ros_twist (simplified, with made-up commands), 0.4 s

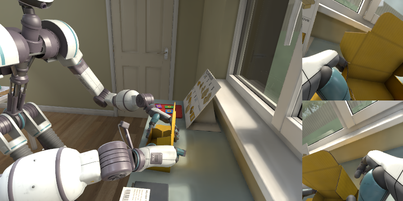R 766 -133 910, -7 85 -53, 100 8 0, 31, tips 24 23 135, 24 94 137, 8 55 98. L 715 62 837, 13 -82 -56, -99 -15 0, 119, tips 22 11 152, 30 -132 152, 8 -124 156. Base. Camera 858 -682 1346, -24 89 -39, 96 27 1

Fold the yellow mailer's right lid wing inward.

right_twist: {linear: {x: 0.002, y: -0.011, z: 0.001}, angular: {x: 0.00, y: 0.00, z: 0.00}}
right_gripper: {position: 0.032}
right_thumb: {thumb_x: 0.000, thumb_y: 0.000, thumb_z: 0.000}
right_index: {index_x: 0.000, index_y: 0.000, index_z: 0.000}
right_middle: {middle_x: 0.000, middle_y: 0.001, middle_z: -0.003}
left_twist: {linear: {x: 0.000, y: 0.000, z: 0.000}, angular: {x: 0.00, y: 0.00, z: 0.00}}
left_gripper: {position: 0.104}
left_thumb: {thumb_x: 0.000, thumb_y: 0.000, thumb_z: 0.000}
left_index: {index_x: 0.000, index_y: 0.000, index_z: 0.000}
left_middle: {middle_x: 0.000, middle_y: 0.000, middle_z: 0.000}
cmd_vel: {linear: {x: 0.000, y: 0.000}, angular: {z: 0.000}}
